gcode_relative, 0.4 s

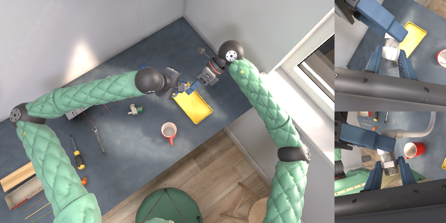R 692 141 350, -59 48 -64, 70 -8 -71, 32. L 696 177 350, 42 -48 -77, -83 14 -54, 32. Base. Camera 349 121 1125, 28 10 -96, 32 -95 0

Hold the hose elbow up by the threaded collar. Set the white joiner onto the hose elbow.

T1 G91 G1 X0.4 Y2.5 Z-0.1 A0.5 B2.4 C0.1 S0.0
T2 G91 G1 X0.7 Y-0.1 Z0.0 A-0.2 B-1.8 C0.0 S0.0
